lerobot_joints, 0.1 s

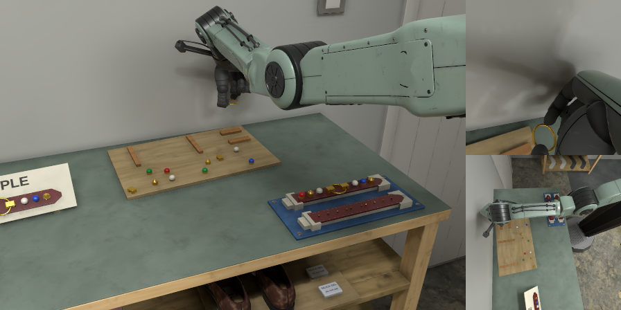R joints 14 63 35 -29 -75 52, 853 -274 946, 0 0 -100, 43 -90 0, 18, tips 22 30 129, 23 81 131, 8 52 83, -13 49 74. Torso joints 598. Base. Camera -10 431 1393, 68 -56 -48, -64 -77 -1
{"j1.pos": 13.8, "j2.pos": 63.2, "j3.pos": 35.0, "j4.pos": -28.7, "j5.pos": -74.7, "j6.pos": 52.5, "grip.pos": 16, "thumb_x.pos": 22.1, "thumb_y.pos": 29.8, "thumb_z.pos": 128.8, "index_x.pos": 22.8, "index_y.pos": 81.3, "index_z.pos": 130.9, "middle_x.pos": 8.3, "middle_y.pos": 52.3, "middle_z.pos": 82.6, "ring_x.pos": -13.3, "ring_y.pos": 49.3, "ring_z.pos": 73.7, "t1.pos": 598.4, "forward.pos": 0.0, "left.pos": 0.0, "turn_left.pos": 0.0}

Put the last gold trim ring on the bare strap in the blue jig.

{"j1.pos": 14.1, "j2.pos": 60.3, "j3.pos": 42.8, "j4.pos": -27.3, "j5.pos": -77.9, "j6.pos": 48.3, "grip.pos": 13, "thumb_x.pos": 22.1, "thumb_y.pos": 30.8, "thumb_z.pos": 128.8, "index_x.pos": 22.9, "index_y.pos": 78.1, "index_z.pos": 129.8, "middle_x.pos": 8.4, "middle_y.pos": 52.3, "middle_z.pos": 82.5, "ring_x.pos": -13.3, "ring_y.pos": 49.3, "ring_z.pos": 73.6, "t1.pos": 598.4, "forward.pos": 0.1, "left.pos": 0.0, "turn_left.pos": 0.0}
